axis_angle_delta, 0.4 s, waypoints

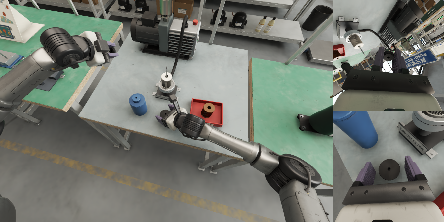R 512 95 31, 42 72 -56, 86 -50 0, 74. L 601 323 261, 76 -23 -60, 63 42 65, 24. Camera 222 16 621, 45 12 -88, 25 -97 0

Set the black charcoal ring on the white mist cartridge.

right position: 0.3 0.4 -0.6; rotation: -0.10 -0.19 -0.98 0.1
left position: 0.0 0.0 0.0; gripper: 0.0
